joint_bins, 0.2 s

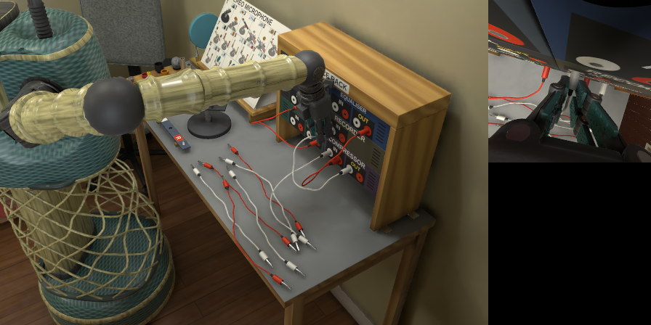R joints 124 33 57 89 -63 -63 7, 863 -120 1021, 22 18 -96, 63 -78 0, 13. Torso joints 529. Camera 833 -1210 1827, -13 75 -65, 99 15 -3

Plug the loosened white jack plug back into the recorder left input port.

129 128 128 128 129 125 127 65 128
